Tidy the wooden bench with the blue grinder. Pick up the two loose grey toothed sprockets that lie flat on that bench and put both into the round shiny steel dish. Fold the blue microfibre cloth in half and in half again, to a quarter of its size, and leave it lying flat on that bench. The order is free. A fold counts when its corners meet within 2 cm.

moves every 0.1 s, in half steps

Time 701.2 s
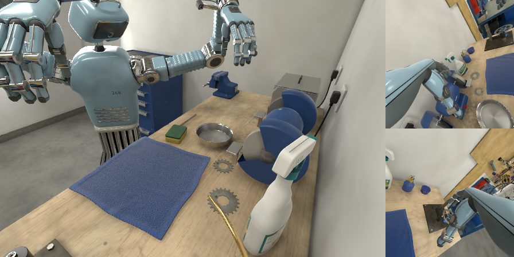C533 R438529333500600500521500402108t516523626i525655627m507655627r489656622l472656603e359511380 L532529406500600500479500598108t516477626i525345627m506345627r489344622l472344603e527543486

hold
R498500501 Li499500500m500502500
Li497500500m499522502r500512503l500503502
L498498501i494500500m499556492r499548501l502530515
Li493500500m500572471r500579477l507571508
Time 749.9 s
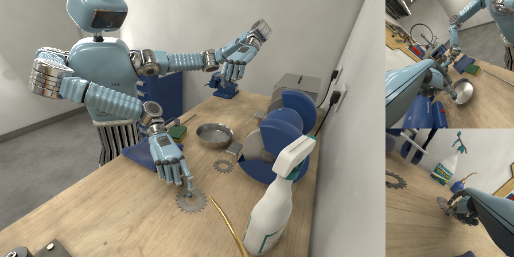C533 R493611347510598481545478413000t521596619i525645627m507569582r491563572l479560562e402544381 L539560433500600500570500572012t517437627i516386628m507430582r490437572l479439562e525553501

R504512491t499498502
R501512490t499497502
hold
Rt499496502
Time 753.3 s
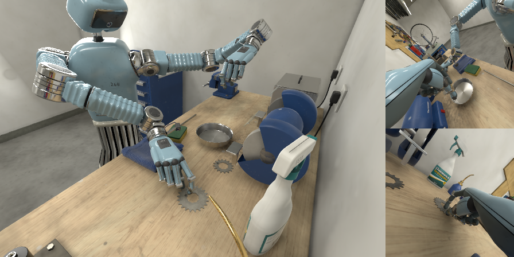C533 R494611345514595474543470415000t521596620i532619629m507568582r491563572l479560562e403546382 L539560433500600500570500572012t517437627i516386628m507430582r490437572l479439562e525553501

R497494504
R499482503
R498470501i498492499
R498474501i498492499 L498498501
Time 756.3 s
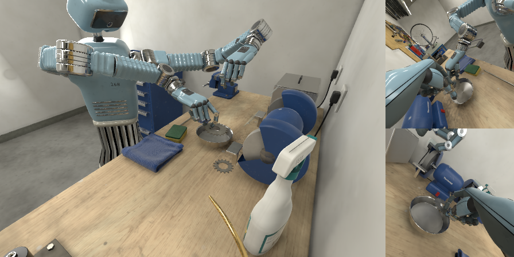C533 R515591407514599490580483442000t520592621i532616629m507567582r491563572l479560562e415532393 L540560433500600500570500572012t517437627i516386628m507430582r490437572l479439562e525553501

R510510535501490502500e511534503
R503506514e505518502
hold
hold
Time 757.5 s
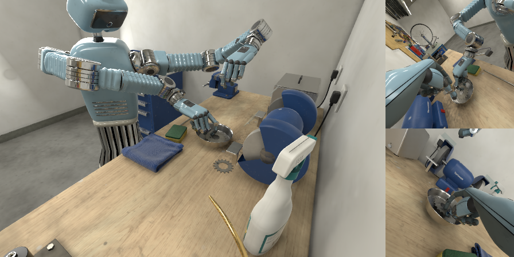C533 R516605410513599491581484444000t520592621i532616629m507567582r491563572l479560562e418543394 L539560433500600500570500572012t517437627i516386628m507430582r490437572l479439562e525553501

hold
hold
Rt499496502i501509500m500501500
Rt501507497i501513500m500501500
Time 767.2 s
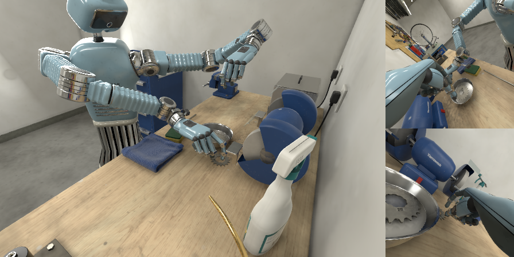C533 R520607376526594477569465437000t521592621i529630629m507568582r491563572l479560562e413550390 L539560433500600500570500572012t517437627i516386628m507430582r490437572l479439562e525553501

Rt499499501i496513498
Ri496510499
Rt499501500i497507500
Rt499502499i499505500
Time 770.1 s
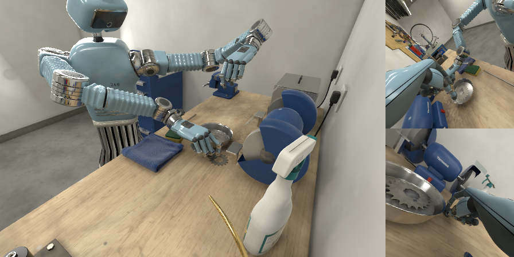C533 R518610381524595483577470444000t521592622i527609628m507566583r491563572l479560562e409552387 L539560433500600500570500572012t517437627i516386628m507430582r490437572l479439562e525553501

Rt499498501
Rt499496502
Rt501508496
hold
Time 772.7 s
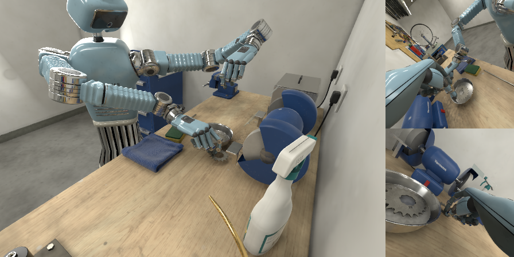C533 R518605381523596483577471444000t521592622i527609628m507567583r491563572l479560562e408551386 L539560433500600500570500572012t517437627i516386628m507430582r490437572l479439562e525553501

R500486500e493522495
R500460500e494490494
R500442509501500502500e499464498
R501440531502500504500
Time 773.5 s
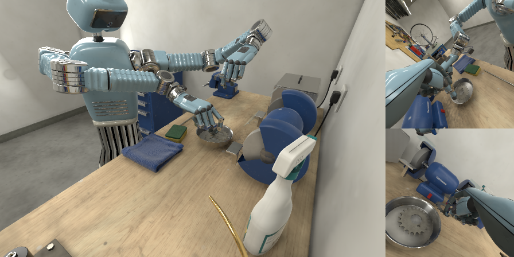C533 R519591395520597486578476443000t521592622i527609628m507567583r491563572l479560562e412542389 L539560433500600500570500572012t517437627i516386628m507430582r490437572l479439562e525553501

R503508564502500504500e528502526
R504518553
R501528540501500502500
R500536525e510534510
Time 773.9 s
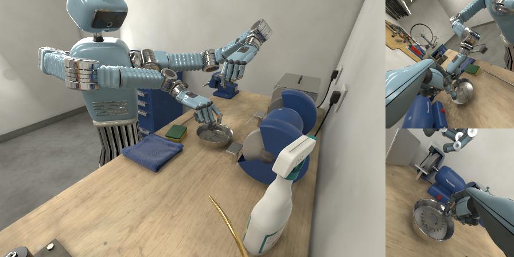C533 R519595407518597487579478442000t521592622i527609628m507567583r491563572l479560562e418543394 L539560433500600500570500572012t517437627i516386628m507430582r490437572l479439562e525553501

R499538512e505538504
R499534503
R498530501
R498522501
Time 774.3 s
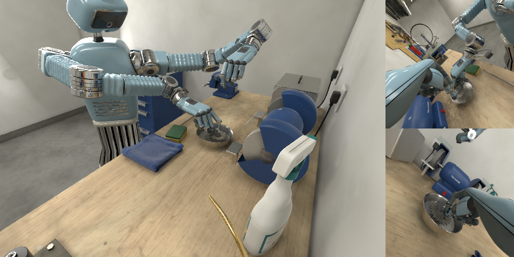C533 R519602409518598487579478442000t521592622i527609628m507567583r491563572l479560562e419550395 L539560433500600500570500572012t517437627i516386628m507430582r490437572l479439562e525553501

R500514500
R499508498
hold
R498498501
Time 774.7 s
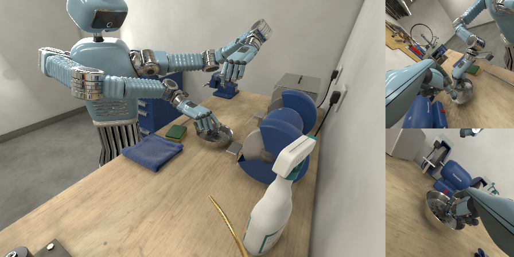C533 R519605409518598487579478442000t521592622i527609628m507567583r491563572l479560562e419551396 L539560433500600500570500572012t517437627i516386628m507430582r490437572l479439562e525553501

hold
hold
Rt500501500i500507500
Ri500513501
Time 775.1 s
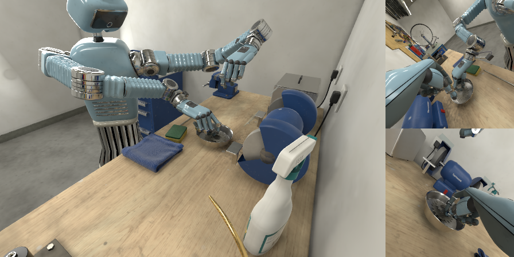C533 R519604409518598487579478442000t521593622i527610628m507567583r491563572l479560562e419551396 L539560433500600500570500572012t517437627i516386628m507430582r490437572l479439562e525553501

Ri499513501
Rt500499500i498514500
Ri499514499
Ri499514499
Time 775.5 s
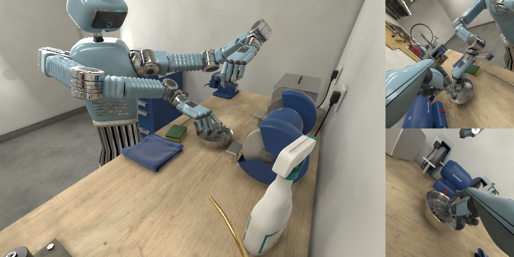C533 R519604409518598487579478442000t522593621i525629629m507567583r491563572l479560562e419551396 L539560433500600500570500572012t517437627i516386628m507430582r490437572l479439562e525553501

Ri500513498
Ri499510499
Ri500507500
Ri500504500
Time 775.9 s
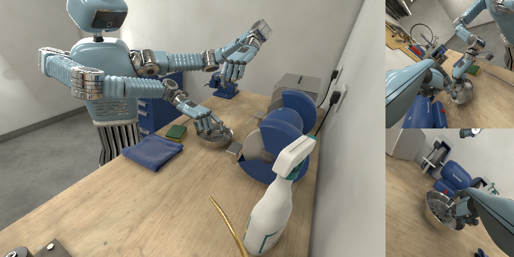C533 R519604409518598487579478442000t522592621i525643627m507567583r491563572l479560562e419551396 L539560433500600500570500572012t517437627i516386628m507430582r490437572l479439562e525553501

hold
hold
R494468497501500502500e498462496
R485436490501502502500e493432492
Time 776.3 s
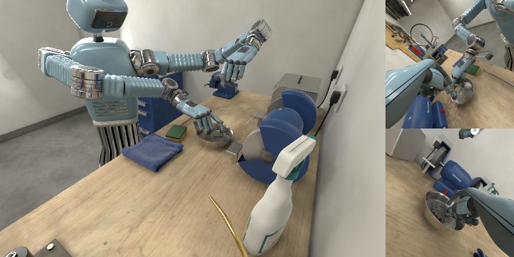C533 R519602408517598487579479442000t522592622i525645627m507567582r491563572l479560562e419548395 L540560433500600500570500572012t517437627i516386628m507430582r490437572l479439562e525553501

R470420478501506502500e480402488
R452418467504510503500e468388488
R437424455504514503500e453408480 Le500502500
R428436446503516505500
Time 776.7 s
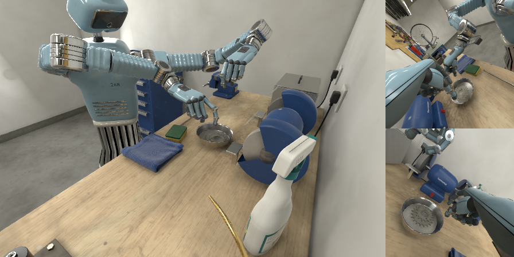C533 R509585402515598487575480437000t522592621i525645627m507567582r491563572l479560562e411527392 L540560433500600500570500572012t517437627i516386628m507430582r490437572l479439562e525553501

R422448440503518505500
R418458437505520504500
R416464437506520506500
R413470436506520506500
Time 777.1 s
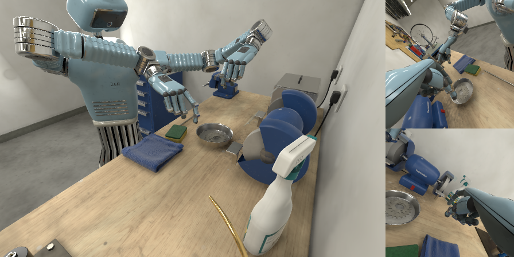C533 R492575388511599489566484426000t522592621i525645627m507567582r491563572l479560562e397518384 L539560433500600500570500572012t517437627i516386628m507430582r490437572l479439562e525553501

R412476434503520505500
R412480434503520505500
R413484436506520506500
R417486438505518504500
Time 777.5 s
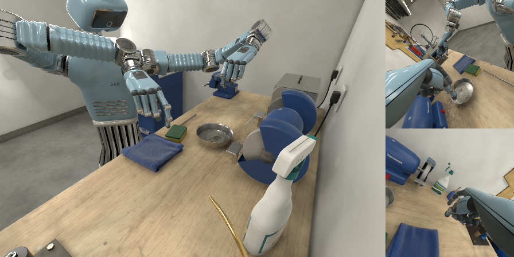C533 R473570374506599491555489417000t522592621i525645627m507567582r491563572l479560562e380514379 L539560433500600500570500572012t517437627i516386628m507430582r490437572l479439562e525553501

R427490444505516504500
R436492453505516504500
R450494463504512503500
R462496473501508502500
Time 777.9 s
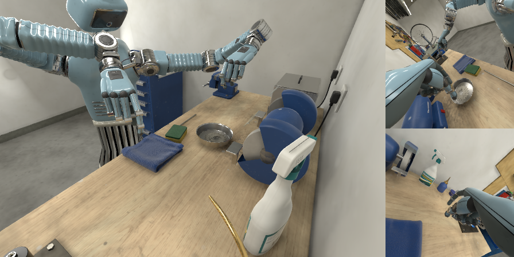C533 R459568364504600494546493411000t522592621i525645627m507567582r491563572l479560562e367513377 L539560433500600500570500572012t517437627i516386628m507430582r490437572l479439562e525553501

R480498484501506502500
hold
R500498500
hold
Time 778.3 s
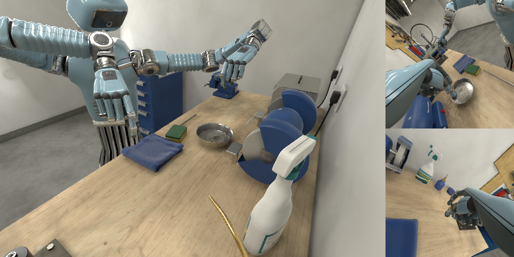C533 R456568362503600494543493410000t522592621i525645627m507567582r491563572l479560562e365513377 L539560433500600500570500572012t517437627i516386628m507430582r490437572l479439562e525553501

hold
R498500501
hold
hold
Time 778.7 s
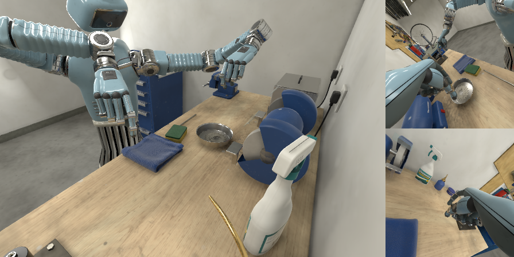C533 R456568362503600494543493410000t522592621i525645627m507567582r491563572l479560562e366513377 L539560433500600500570500572012t517437627i516386628m507430582r490437572l479439562e525553501

hold
hold
hold
hold
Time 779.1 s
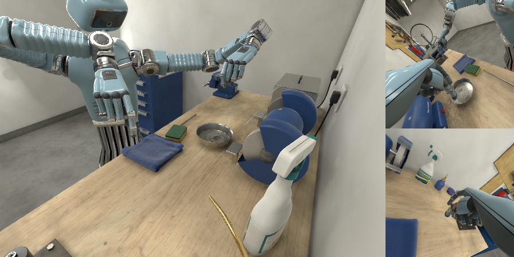C533 R456568362503600494543493410000t522592621i525645627m507567582r491563572l479560562e366513377 L539560433500600500570500572012t517437627i516386628m507430582r490437572l479439562e525553501

done
